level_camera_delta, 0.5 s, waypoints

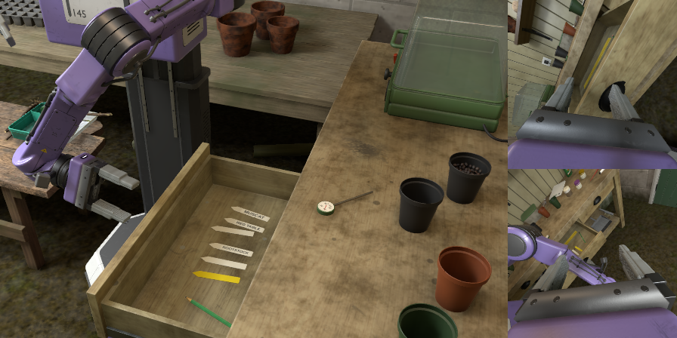R -452 357 814, 55 58 -60, -82 26 -51, 94. L -241 655 789, 91 21 -37, -29 94 -19, 66. Camera 776, 1 59 81, 100 -1 0

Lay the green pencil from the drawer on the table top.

R500500500500500500500 L563451431474478546500
